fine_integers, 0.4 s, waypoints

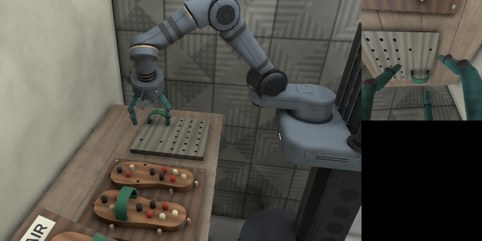R 600 59 100, 7 -34 -94, 73 66 -19, 115. Camera 339 926 648, 15 -83 -54, -98 -17 0
60010,5870,10001,11467,26744,-4316,11528

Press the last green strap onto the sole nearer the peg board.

59961,-4499,6975,14417,24941,-5288,11528
